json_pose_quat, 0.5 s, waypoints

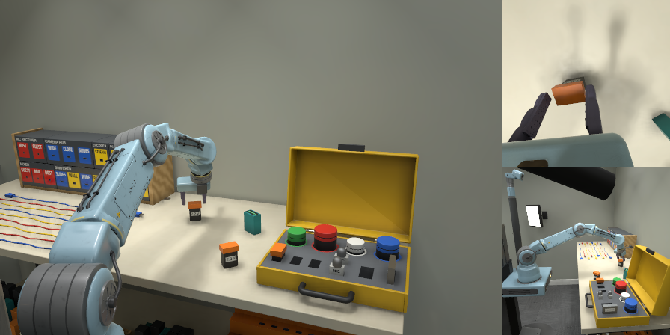R 792 178 70, 30 17 -94, 51 -86 0, 56. Base. Camera -336 -465 544, 89 37 -27, 38 -93 -2
{"arm": {"position": [0.792, 0.178, 0.070], "rotation": [0.043, -0.950, -0.258, -0.168], "gripper": 0.056}, "base": [0.000, 0.000, 0.000]}

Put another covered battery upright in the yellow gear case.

{"arm": {"position": [0.791, 0.181, 0.059]}}
